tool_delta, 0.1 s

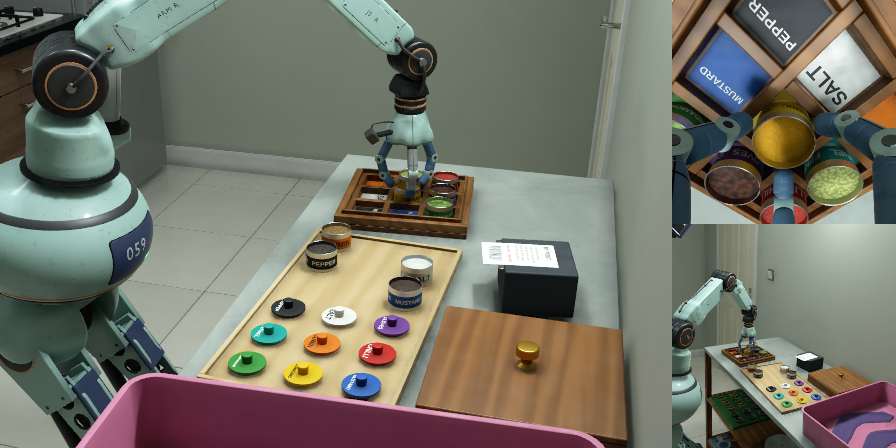R 141 632 1540, 1 100 0, -6 0 100, 56, tips 0 -36 146, 30 18 146, -31 18 146. Base. Camera 1484, 0 42 91, 100 0 0

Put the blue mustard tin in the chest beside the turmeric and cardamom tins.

R502490484500500500506t500497500i503502500m497502500
